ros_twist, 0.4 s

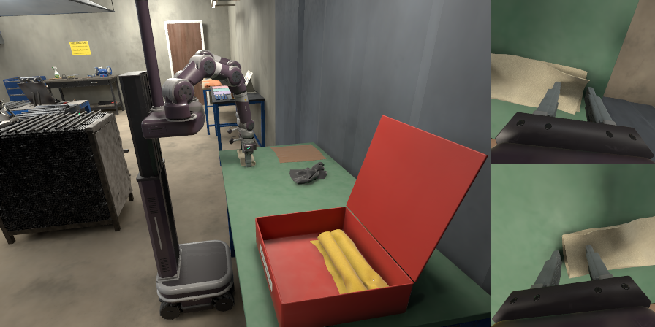R 368 38 14, -1 2 -100, 1 100 2, 47. L 372 254 14, -1 -2 -100, 1 100 -2, 47. Base. Camera 182 -1377 631, 11 91 -40, 99 -14 -4

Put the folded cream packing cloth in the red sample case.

right_twist: {linear: {x: 0.000, y: 0.019, z: -0.001}, angular: {x: 0.01, y: 0.00, z: 0.00}}
right_gripper: {position: 0.044}
left_twist: {linear: {x: 0.000, y: -0.021, z: -0.001}, angular: {x: 0.01, y: -0.01, z: 0.00}}
left_gripper: {position: 0.041}
cmd_vel: {linear: {x: 0.000, y: 0.000}, angular: {z: 0.000}}
